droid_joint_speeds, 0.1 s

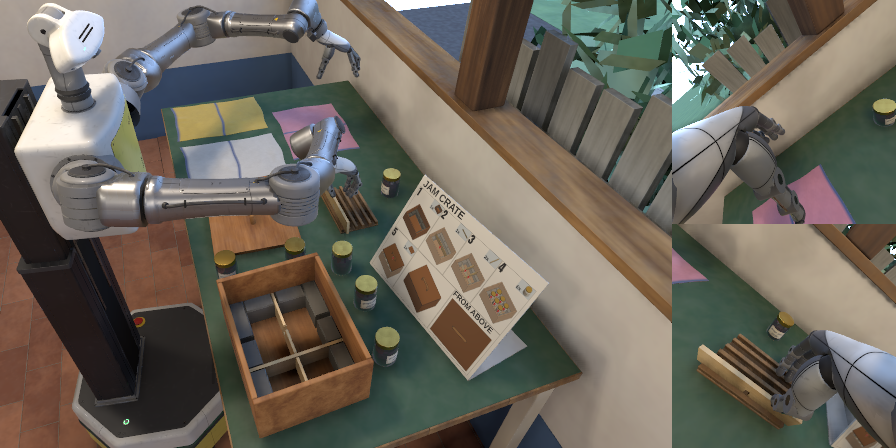R joints 85 23 -81 80 -127 66 -110, 652 102 108, -1 -1 -100, 97 23 -1, 28, tips 15 28 134, 25 73 136, 7 72 136, -11 73 131. L joints 59 78 -47 99 68 -69 42, 710 462 302, 0 0 -100, -100 -10 0, 104, tips 9 10 133, 25 -112 135, 6 -113 135, -11 -113 131. Torso joints 684. Base. Camera 405 -1022 1046, 15 72 -68, 98 -19 2

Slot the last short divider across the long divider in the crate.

[-0.13, -0.11, -0.10, -0.15, -0.14, -0.14, 0.05, 0.73, 0.000, 0.000, 0.000, 0.000, 0.000, 0.000, 0.000, 0.000, 0.000, 0.000, 0.000, 0.000, 0.00, 0.00, 0.00, 0.00, 0.00, 0.00, 0.00, 0.00, 0.000, 0.000, 0.000, 0.000, 0.000, 0.000, 0.000, 0.000, 0.000, 0.000, 0.000, 0.000, 0.000, 0.000, 0.000, 0.00]
